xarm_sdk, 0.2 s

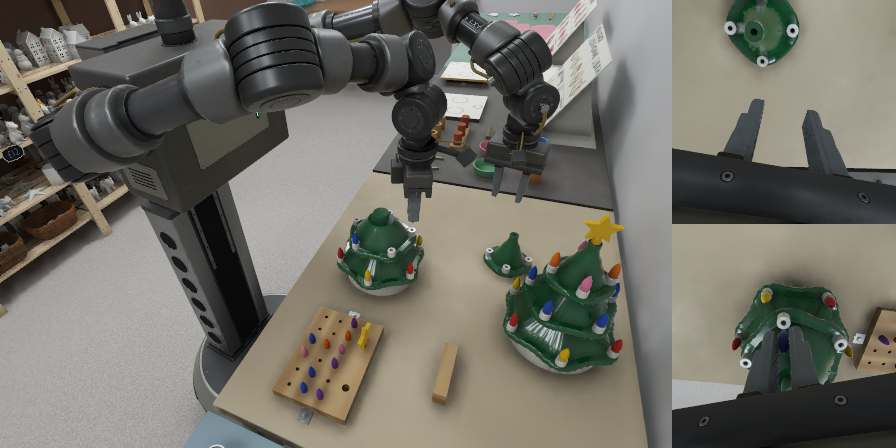R 515 60 989, 0 0 -100, 45 -90 0, 11. L 658 243 960, 0 0 -100, -100 9 0, 38. Base. Camera 723 -514 1460, -44 64 -63, 86 51 -8
right.set_servo_cartesian([515.0, 60.1, 989.0, -180.0, 0.0, 26.4])
right.set_gripper_position(88)
left.set_servo_cartesian([657.8, 243.4, 959.9, -179.8, 0.3, -95.2])
left.set_gripper_position(295)
base.move(0.0, 0.0, 0.0)

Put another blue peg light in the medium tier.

right.set_servo_cartesian([514.5, 59.5, 984.8, -179.9, -0.2, 26.6])
right.set_gripper_position(66)
left.set_servo_cartesian([657.1, 242.8, 960.3, -179.8, 0.3, -95.2])
base.move(0.1, 0.0, 0.0)
